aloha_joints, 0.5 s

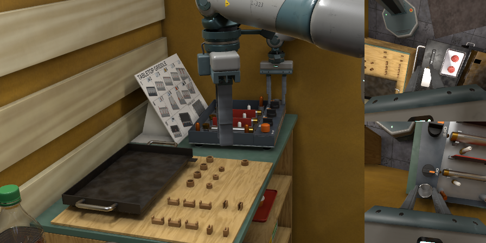R joints 71 112 -100 93 -84 62 -93, 217 -785 934, 0 0 -100, 95 -31 0, 45. L joints 113 56 -98 110 106 -97 54, 542 328 1199, 0 0 -100, 0 100 0, 28. Torso joints 796. Base. Camera 629 1234 1528, -1 -95 -31, -100 3 -6
[1.978, 0.980, -1.710, 1.914, 1.846, -1.685, 0.934, 0.22, 1.246, 1.951, -1.748, 1.628, -1.465, 1.087, -1.620, 0.35, 0.796, 0.000, 0.000, 0.000]

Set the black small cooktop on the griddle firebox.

[1.978, 0.980, -1.710, 1.914, 1.847, -1.686, 0.934, 0.22, 1.244, 1.956, -1.734, 1.631, -1.463, 1.101, -1.621, 0.49, 0.796, 0.000, 0.000, 0.000]
